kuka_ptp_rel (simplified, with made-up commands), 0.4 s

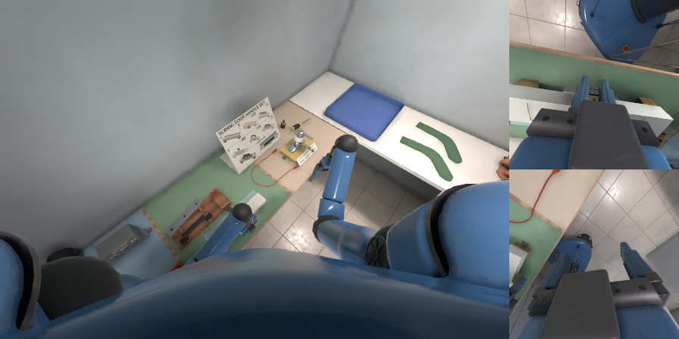R joints 24 13 101 0 -115 -24, 468 -387 968, 0 0 -100, 0 -100 0, 94. L joints -42 -10 101 6 -91 -98, 279 6 818, -8 -6 -99, -65 76 0, 23. Torso joints 774. Base. Camera 98 -7 1684, 51 -5 -86, -10 -100 0

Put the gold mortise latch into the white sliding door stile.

L: PTP_REL {A1 1.96, A2 0.21, A3 -0.21, A4 -0.04, A5 -0.12, A6 -1.96}
L: GRIP(13.6)
